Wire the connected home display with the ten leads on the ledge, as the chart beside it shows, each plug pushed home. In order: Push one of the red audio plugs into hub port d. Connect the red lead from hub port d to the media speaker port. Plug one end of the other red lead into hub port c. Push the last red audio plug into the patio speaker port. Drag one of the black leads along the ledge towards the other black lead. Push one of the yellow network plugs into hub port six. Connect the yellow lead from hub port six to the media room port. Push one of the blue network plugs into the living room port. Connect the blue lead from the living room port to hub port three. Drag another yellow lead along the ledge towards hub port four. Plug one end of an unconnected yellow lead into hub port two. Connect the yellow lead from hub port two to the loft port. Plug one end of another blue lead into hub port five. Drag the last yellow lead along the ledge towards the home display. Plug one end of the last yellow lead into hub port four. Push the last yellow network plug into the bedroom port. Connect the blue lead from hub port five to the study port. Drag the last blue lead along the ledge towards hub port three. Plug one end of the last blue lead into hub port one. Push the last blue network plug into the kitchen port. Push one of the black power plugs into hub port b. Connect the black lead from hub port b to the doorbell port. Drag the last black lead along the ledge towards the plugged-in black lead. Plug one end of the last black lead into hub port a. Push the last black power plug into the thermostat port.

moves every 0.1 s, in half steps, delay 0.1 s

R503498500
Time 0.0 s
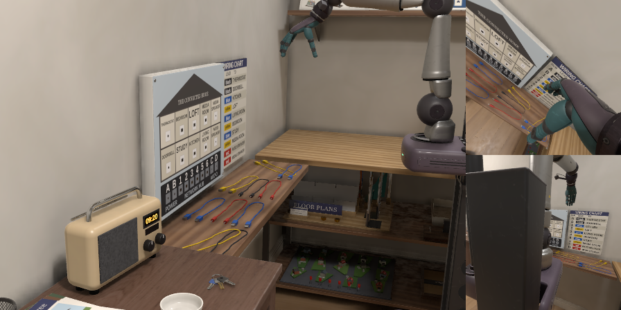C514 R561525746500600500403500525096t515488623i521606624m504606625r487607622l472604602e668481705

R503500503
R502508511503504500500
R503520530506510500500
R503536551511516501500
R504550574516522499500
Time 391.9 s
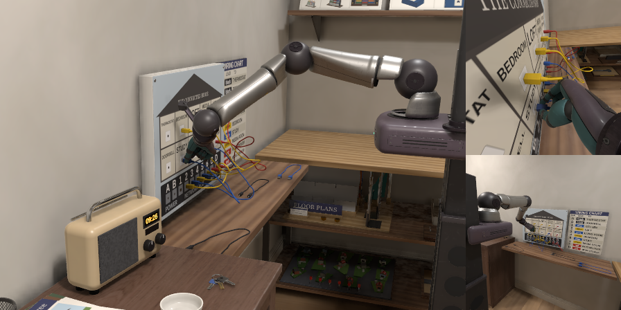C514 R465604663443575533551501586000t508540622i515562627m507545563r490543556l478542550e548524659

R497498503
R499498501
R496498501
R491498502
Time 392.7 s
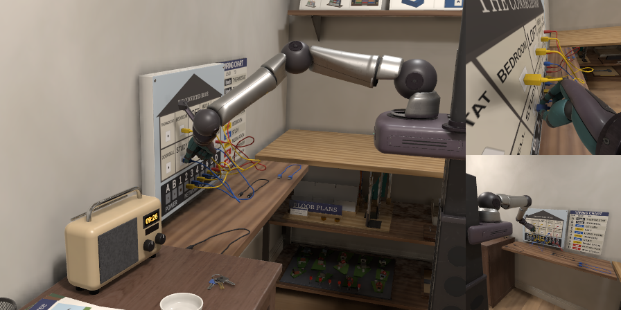C514 R464604664443575533551501586000t508540622i515562627m507545563r490543556l478542550e548523659

R483500505
hold
hold
hold
hold
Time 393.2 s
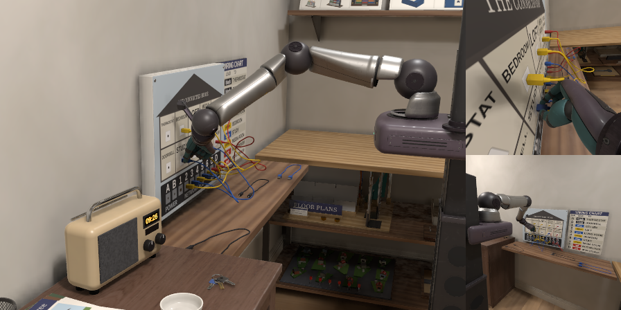C514 R464603664443575533551501586000t508540622i515561627m507545563r490543556l478542550e548524659

R491500502
R497500503
R503500500i507465483
R503500500t509517493i505473488m500500502r500499502l501499502
R503500500t507501499i502491496m500498504r500498506l501499503
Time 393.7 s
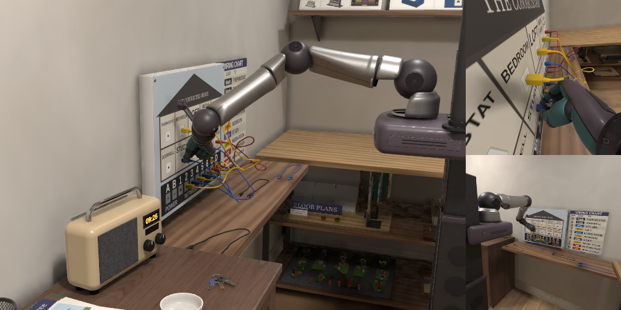C514 R464604664443575533550501586000t509539622i515561627m507545563r490543556l478542550e548523659

Rt506490502i500504499m500499507r500499506l501498507
Rt506489502i499506499r500498508l500499504
Rt504489502i498506500m500500503r500499505
Rt501495501i499505500m500500502r500499503l500500502
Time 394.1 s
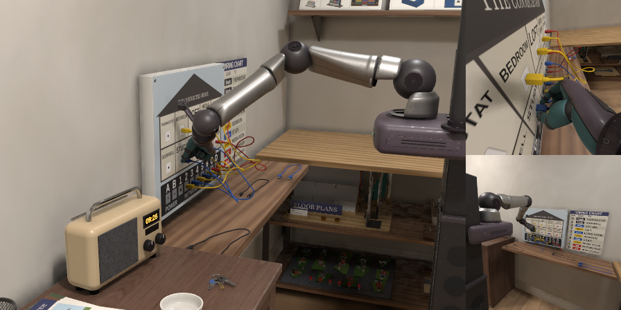C514 R464604664442575532550501587009t514530624i516565625m507544570r490540564l478540556e548523659

Rt501497500m499500502r500500501
Rm499500502
Rm500500502l500500501
Ri499499499m500500502
Rm500500502
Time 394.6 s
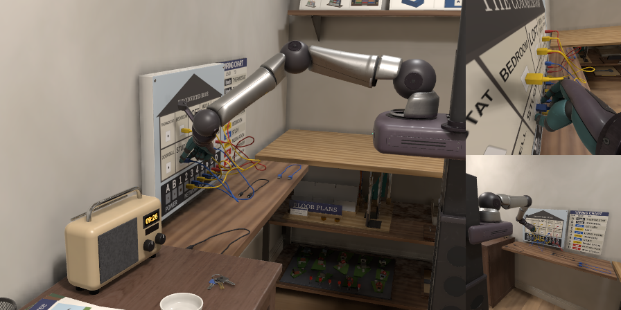C514 R464604664442575532550501587014t515526624i515568625m506543574r490540566l478540559e548523659

Ri500498500
Rt502500500l501499501
hold
Ri500498500
Rt502500501
Rt502501501
R503496503
R507490499
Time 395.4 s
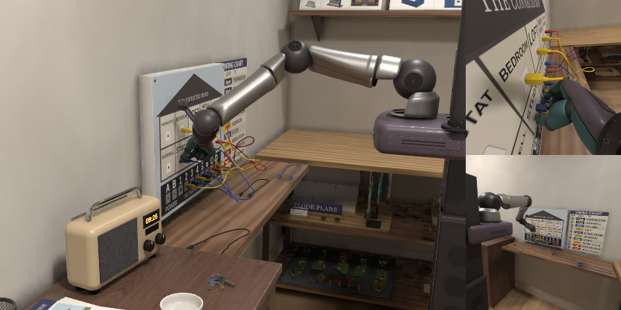C514 R464604664442575532550501587013t515527625i515566625m506543574r490540566l479539559e548523659

R516482494e506490510
R528472483501496501500
R539464471501492501500t499500499
R548458452501486501500
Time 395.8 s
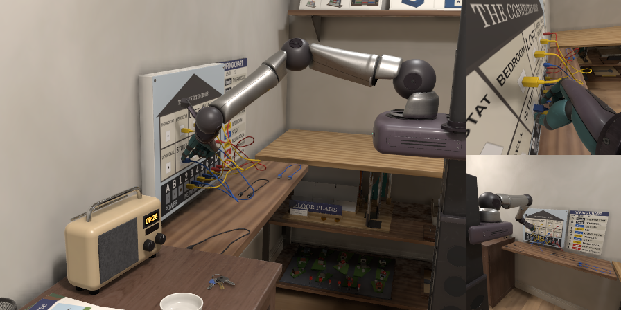C514 R467600661441574532548501588012t517528625i515566625m506543574r490540566l479539559e549519661

R556458434500480500500
R571462418500472497500
R583468410499466496500
R600474414498464491500
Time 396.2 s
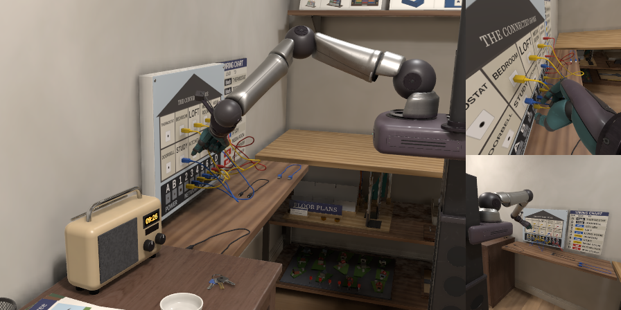C514 R479593646437575521532501595012t516527624i515566625m506543574r490540566l479539559e553509663

R612480424497466487500e529450517
R625486445498468483500e534452526
R633490462497468479500e539456535
R637494482497466476500
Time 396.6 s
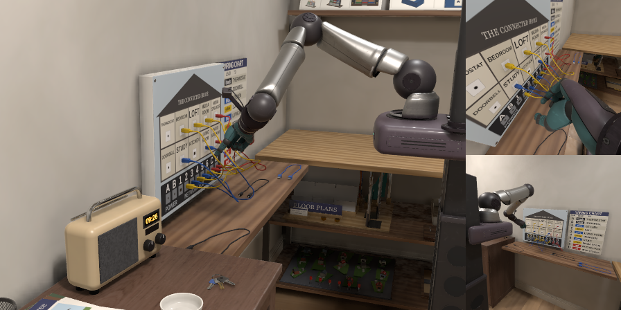C514 R497591636441580510516500599012t516527624i515566625m506543574r490540566l479539559e558500666

R638498498497466476500
R628502512500470476500
R615504518500474479500
R592506520500478482500
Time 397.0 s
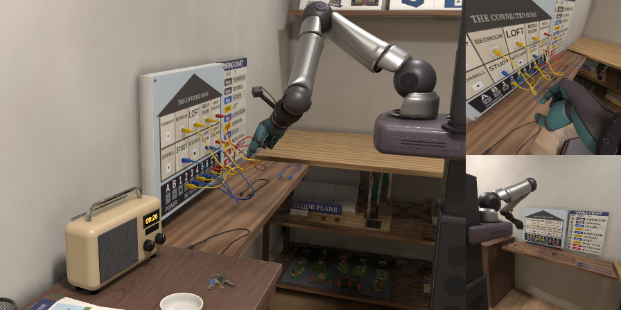C514 R518591636451587499498500600012t516527624i515566625m506543574r490540566l479539559e567492673

R571506517499482484500e537482529
R545504511
R524502506
hold
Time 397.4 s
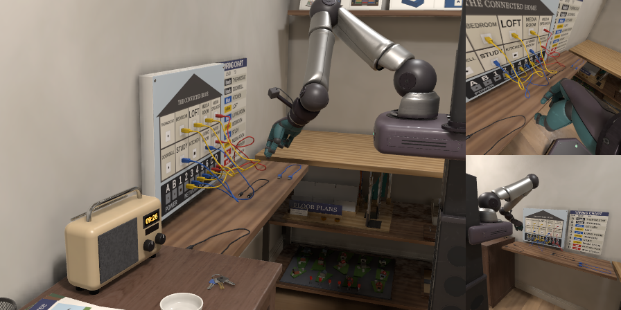C514 R528592638457590495490501599012t516527624i515566625m506543574r490540566l479539559e572490676

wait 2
Rt500499501i500502501
Rt499492502i499511502
Rt499478502i499524501
Rt500468499i500532498
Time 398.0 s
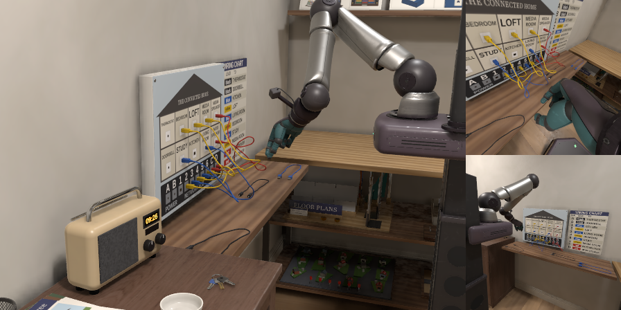C514 R528592638458590495490500599021t515523626i515573627m506544574r490540566l479539559e572490676

Rt500469497i501528497
hold
Rt500491498
hold
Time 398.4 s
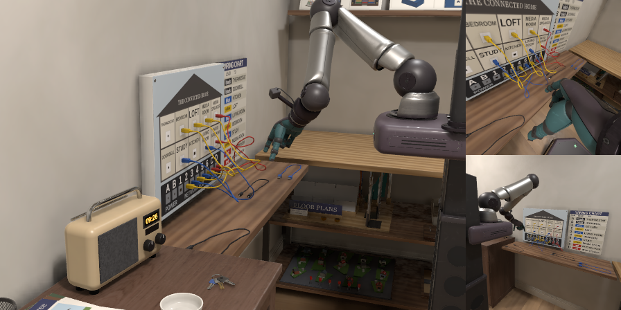C514 R528592638458590495490500599072t515488623i515605624m506544574r490540566l479539559e572490676

hold
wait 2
B500496500
B500487500
B500473500
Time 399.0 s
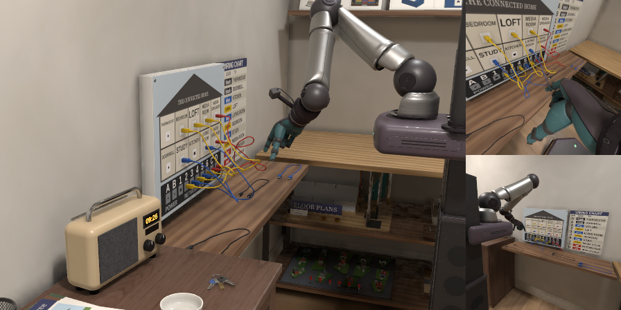C514 R528592639458590496490500599072t515488623i515605624m506544574r490540566l479539559e573490678

B500460500
B500449500
B500442500
B500437500
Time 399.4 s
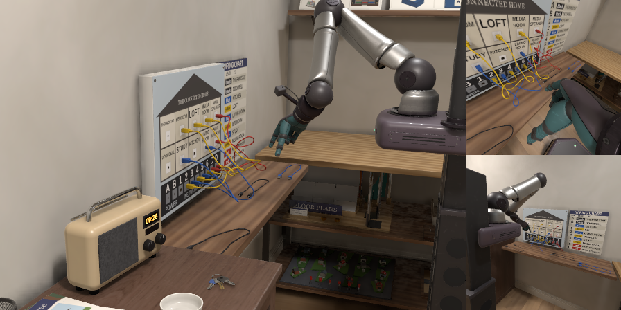C514 R535592658458590495490500600072t515488623i515605624m506544574r490540566l479539559e580489697

R501498499 B500435500
B500436500
B500441500
B499448500
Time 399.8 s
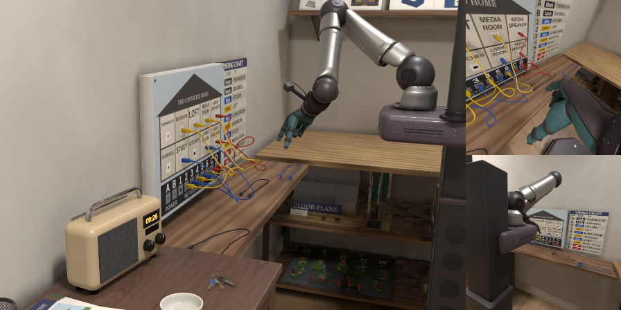C514 R545592686458590495490501599072t515488623i515605624m506544574r490540566l479539559e588490722

B499458500
B500469500
B500483500
hold
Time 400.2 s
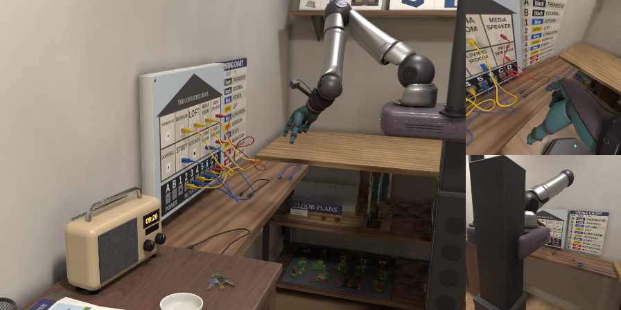C514 R549592697457590495490501599072t515488623i515605624m506544574r490540566l479539559e593490735

hold
hold
hold
hold
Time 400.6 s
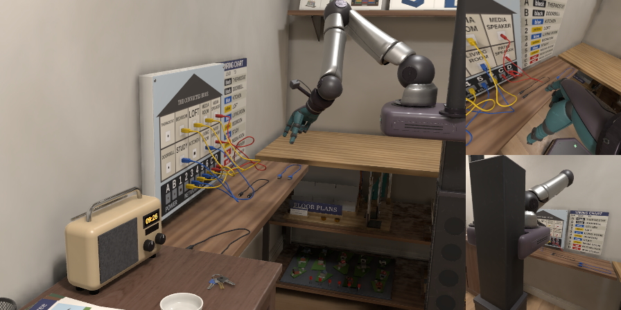C514 R548592696458590495490500599072t515488623i515605624m506544574r490540566l479539559e593489735

hold
hold
hold
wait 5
R505502512t500508502i500486502
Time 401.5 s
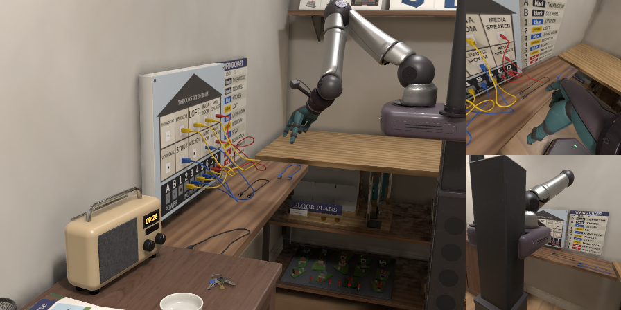C514 R548592696458590495490500599072t515488623i515605624m506544574r490540566l479539559e593489735

R506504524500498497500t500512502i500482498
R508510542t500512501i500485496
R510512556500496494500t500510498i500487484
R513518574500496492500t500509493i501489485
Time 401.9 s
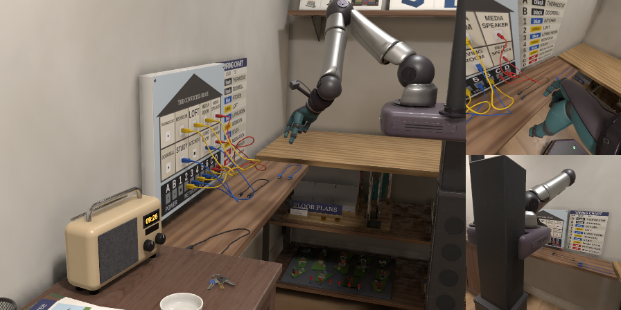C514 R549594702459591495489501599047t515502624i515584619m506544574r490540566l479539559e596489738

R515522592502494490500t500511487i501490489e558494550
R519528609502494487500t500511484i501490496e568494555
R520530622502494487500t501511488i501489499e575494554
R521532629502494487500t501511494i501489500e576494550
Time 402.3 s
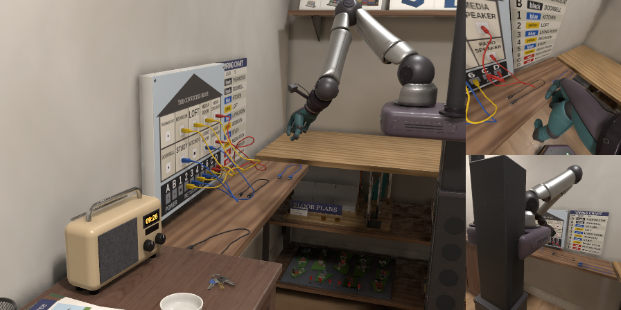C514 R552598719466594494485501599026t516516608i517570607m506544574r490540566l479539559e607487747

R519532630502492487500t502510498i501495500e573496542
R521532629504492486500t501510499i500496500e567498536
R521532629504492486500t501507500i500498500e562500531
R522532630504494486500i500499500e554504527
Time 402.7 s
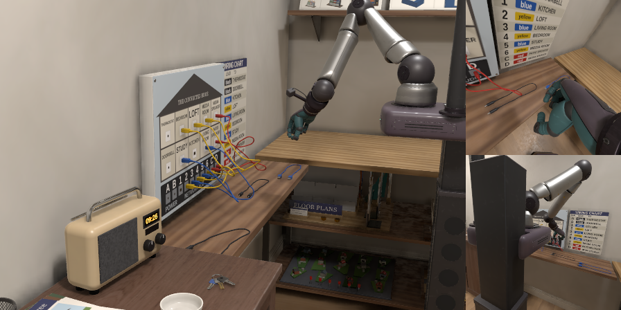C514 R556604740474596494481501598010t517528606i518563608m506543574r490540566l479539559e619487753

R521532632504494486500t500499499i501495498m500500499r500500499l500500499e545506524
R519534630505492488500t500500499i500499500m500500501r500500501l500500501e537512523
R521534629505492488500t500502499i501496499m500500499r500500499l500500499e531514520
R520534627505492488500t501509497i501493497m500500497r500500498l500500498e522516518
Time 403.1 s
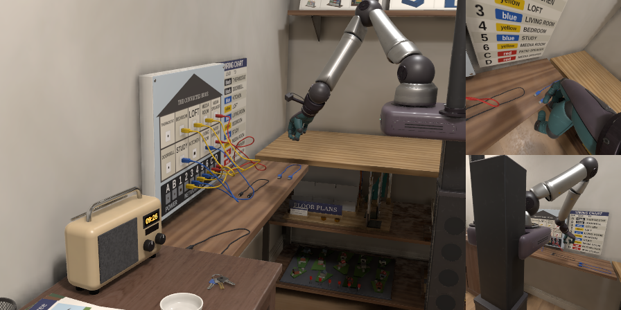C514 R559610762482598495477500597008t517529606i518561607m506543574r490540566l479539559e626488757

R521532629504494486500t500501500i500500499m500501500r500501500l501500500e517518517
R521532629504494486500t500499501i499504501m500500502r500500501l500500501e510522518
R521532629505494488500m500500502
R520532627505492488500t500499501
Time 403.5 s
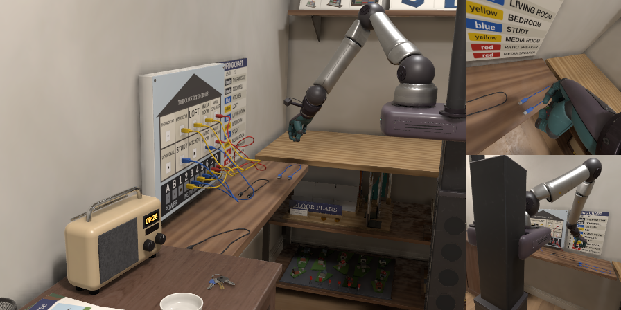C514 R563616784490599496473501596006t518531606i518562607m506544574r490540566l479539559e628492760

R520532627505492488500i500501501
R520532627505492488500e485536516
R520532627506492486500e483542517
R520532627508492488500
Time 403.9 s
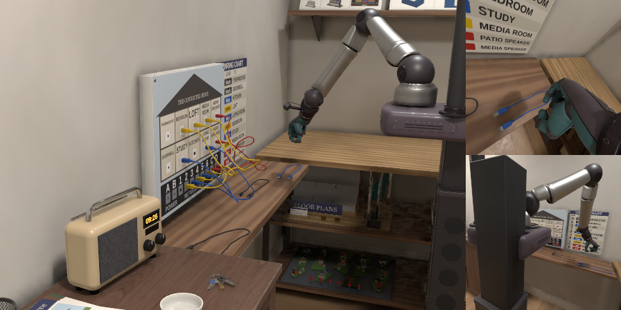C514 R567622806498600498468501595007t518531606i518563608m506543574r490540566l478539559e626497762

R520534627508492488500
R518534626506494489500e472562517
R517536624506494489500e480572520
R515540613506494489500e494584527
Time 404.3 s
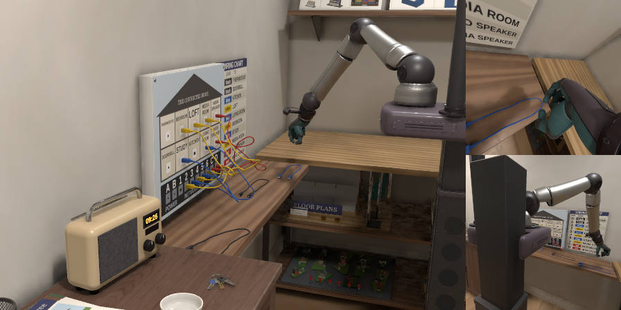C514 R571628827505600501465501594007t518531606i518563608m506543574r490540566l478539559e622507765

R514542600506494489500
R510544577
R508544557503496495500
R504542534
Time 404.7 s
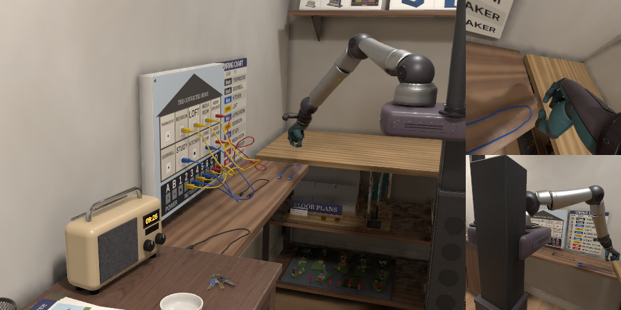C514 R573636842510599503462501592007t518531606i518563608m506543574r490540566l478539559e624522770

R503536519503498497500
R500522506
hold
hold
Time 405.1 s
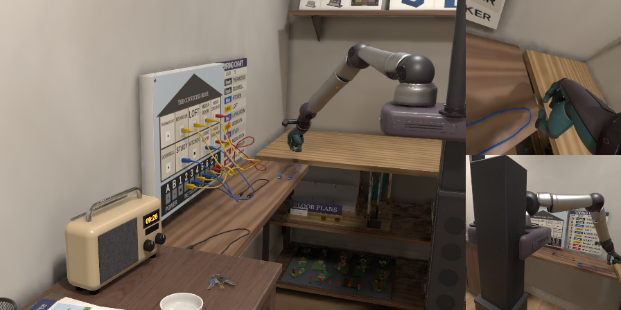C514 R573641845511599504461500592007t518531606i518563608m506543574r490540566l478539559e623528771

R501498499
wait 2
R500514497500502500500
R500534497501504499500
R497556497501506499500
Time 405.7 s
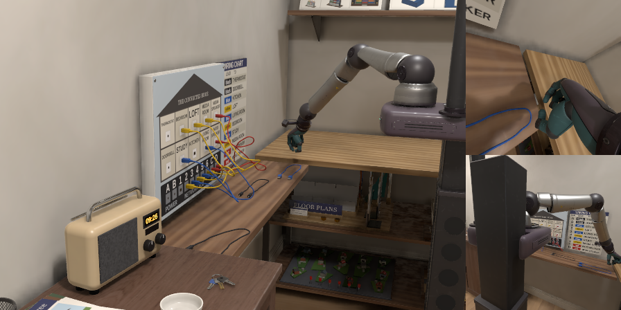C514 R573642845511599504462500592007t518531606i518563608m506543574r490540566l478539559e622530770

R497566497501506499500
R497560497501504499500
R500548497
R500534497
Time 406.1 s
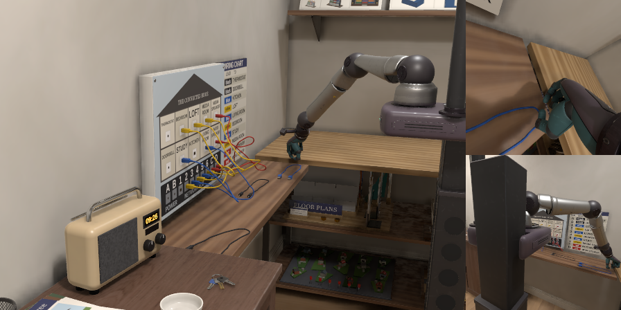C514 R572654845513599505464500593007t518531606i518563608m506543574r490540566l478539559e620539770

R500524497
R500516497
hold
hold
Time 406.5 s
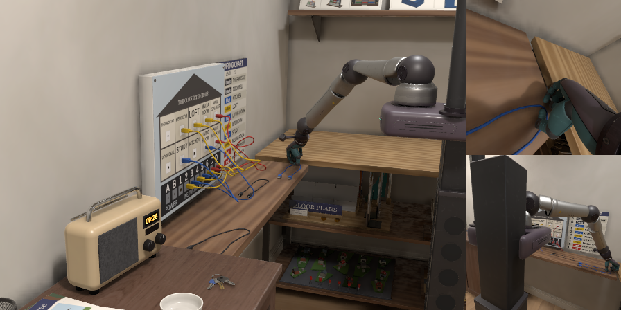C514 R572657845513599505464500593007t518531606i518562608m506543574r490540566l478539559e619543769

R502502496
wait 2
Rt500505500i500496500
hold
Ri500496500
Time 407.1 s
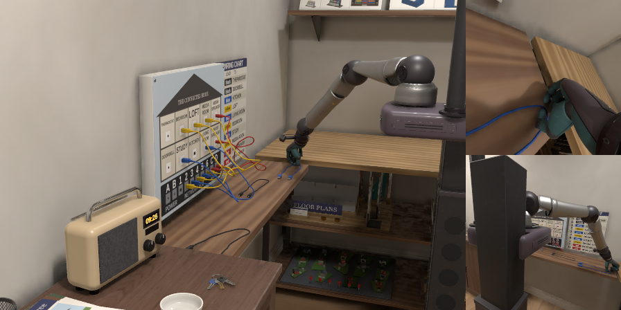C514 R572657845512599505464500593004t518533606i518561607m506543574r490540566l478539559e619543769

R502500496t500502500i500496501
Ri501496501
Rt500501500i501496501
Rt500496500i501495500
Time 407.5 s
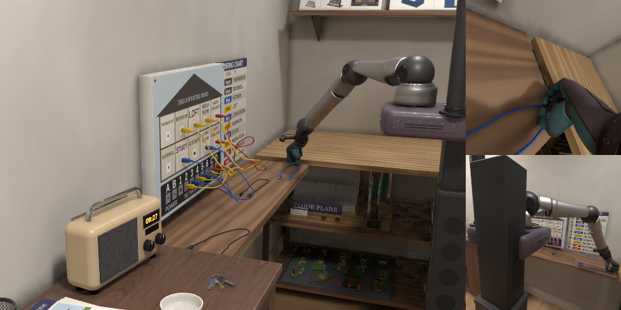C514 R572657845512599505464500593000t518537606i519556608m506543574r490540566l478539559e619543769

Rt500496500i500495500
R502502496t500501499i500499499
Rt500506498i500498498m500500497r500500498l501500498
Rt501509497i501496497r500500497
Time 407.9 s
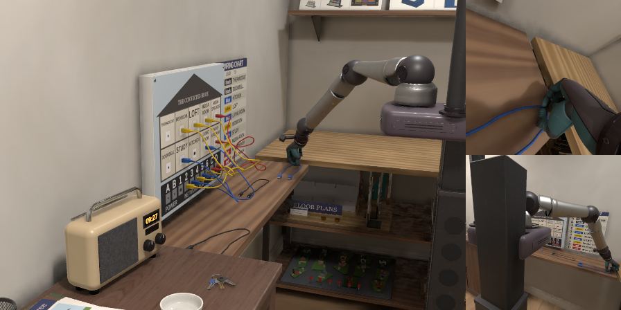C514 R572657845513599505464500593000t518535606i519552607m506543574r490540566l478539559e619543769

Rm500500497r500500497l501501497
Rm500500497r500500497
Rt501506497i501495498m500500497r500500497l501500498
Rm500500497r500500497l500500498
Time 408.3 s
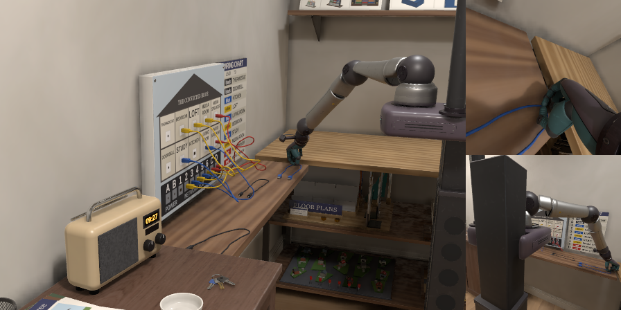C514 R572657845513599505464500593000t518538606i520552606m506544570r490540562l479540556e619543769

Rm500500497r500500497l500500498
Rm500500497r500500497l500500498
R502496496t500507497m500500497r500501497l500501498
R500490494m500500497l500501498
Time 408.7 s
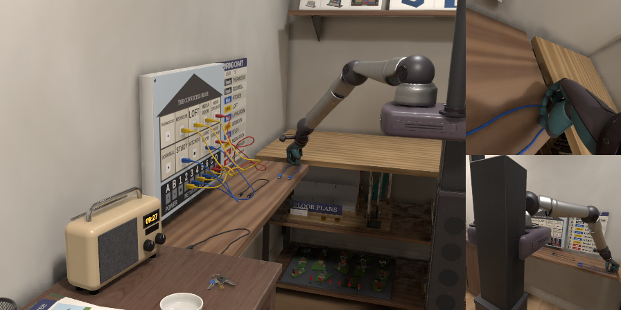C514 R572657845513599505464500593000t518538606i520552607m506544565r490540558l479540553e619543769

R502480493i500494498m500501498
R500466494499502501500i500494497r500501499l500501499
R500450492497502505500m500501499l500501499
R499434490495502512500t501504497i501496498r499501499
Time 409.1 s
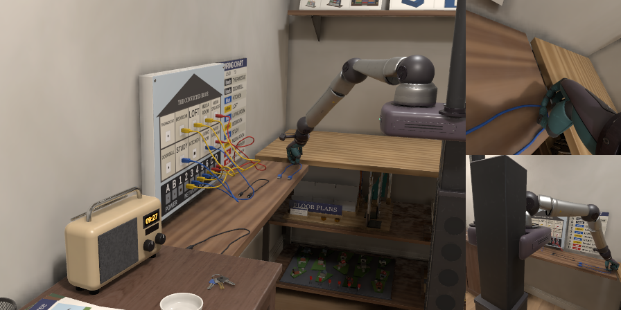C514 R572654844512599504465500594000t517538607i519552607m506544563r490541557l478541552e620538770

R501420486493502517500t501504498i501497499m500500501r499501500
R500406482492504521500m500500502r500501501l501499501
R497392476490506525500t500504498
R496378471488506529500t500505497i500496498
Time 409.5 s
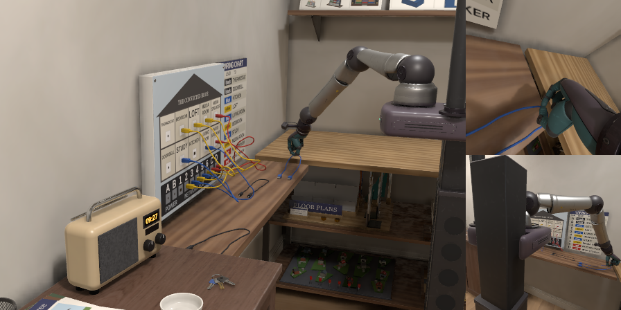C514 R572641842503600501466500594000t518538607i520551608m506545564r490542557l479541552e626524771

R495370467490506531500t500506497
R494368463488506532500i501495497m500500499r499500499l500501500
R492368458490506531500t501507496i501494497r499501499l500501499
R494370457488506529500t501508495i501494496
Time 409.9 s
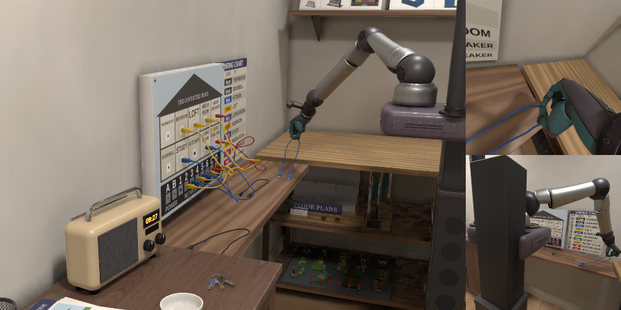C514 R570620837485599495470500595000t518538607i520551608m506545564r490542557l479541552e636506769

R491370454490506528500i501493496m500500499r500501499l500500499
R490370453491506526500e561420467
R489370451493506525500e553420461
R489372448493506522500
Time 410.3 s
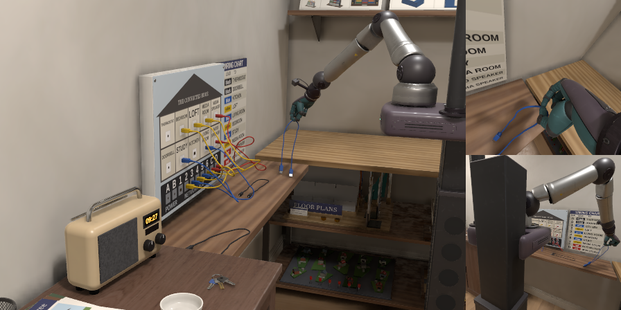C514 R567598830469595492474500596000t518538607i520551608m506545563r490543556l478542551e646492763

R489374446493506519500
R488374444495506515500
R486380445495506512500
R486390448498506510500
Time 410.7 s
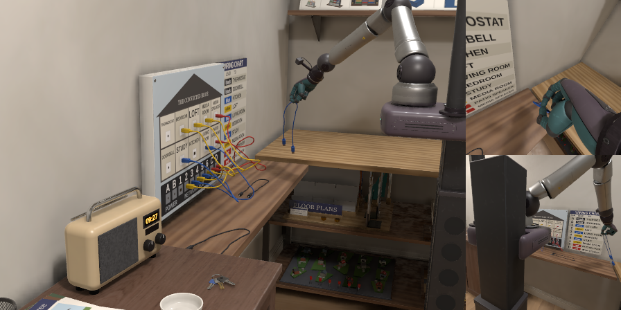C514 R564577822459590491478500597000t518538607i520551608m506545563r490543556l478542551e653480754

R489406454498504507500
R491420460498504504500e512456457
R493438466t500506496i500495497r500500499e509468465
R496452474499502501500t500504498i500497499r500499500e506474471
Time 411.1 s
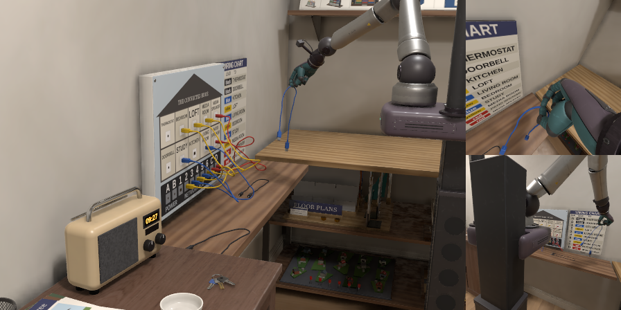C514 R562561815455589491481500598000t518538607i520551608m506545563r490543556l478542551e656472747

R497468481m500500501r500499501l501500501e505486482
Ri501497498m500500502r500499502l501499502e503494492
R500492494
Rt500505497m500500502
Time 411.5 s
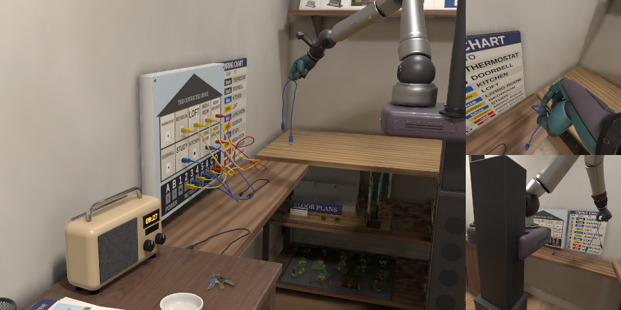C514 R561556812454589491481500598000t518538607i520551608m506545564r490542558l479541552e656470744

hold
hold
hold
hold
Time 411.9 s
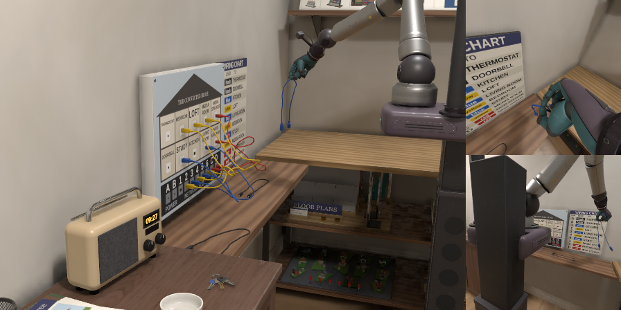C514 R561556812454589491481501598000t518538607i520551608m506545566r490542558l479541553e656470744

R502498496r500500501
hold
hold
hold
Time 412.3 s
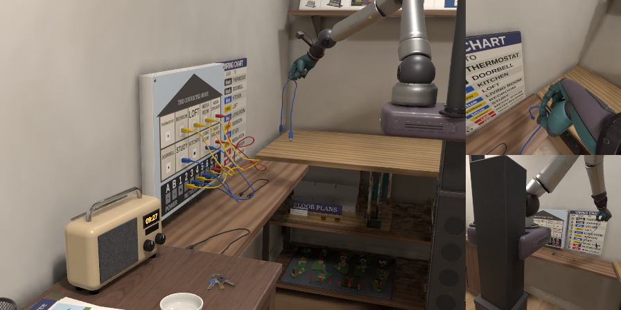C514 R561556812454589491481501598000t518538607i520551608m506545566r490542559l479541553e656470744

hold
hold
hold
hold
